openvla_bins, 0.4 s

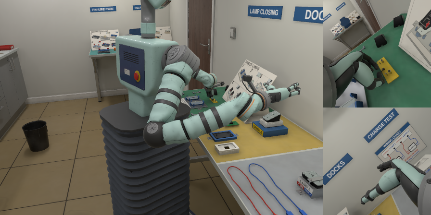R 413 -77 901, 42 -40 81, 90 9 -42, 81, tips 13 -10 103, 18 89 104, 3 90 105. L 337 -55 1760, 27 87 40, 18 36 -91, 4, tips 15 -27 90, 15 -50 91, 5 -37 62. Base. Camera 652, -4 -92 -38

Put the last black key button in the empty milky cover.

128 128 128 128 128 128 255 128 128 128 128 128 128 128 128 128 129 130 130 130 130 119 7 128 127 129 128 127 128 128 128 128 128 128 128
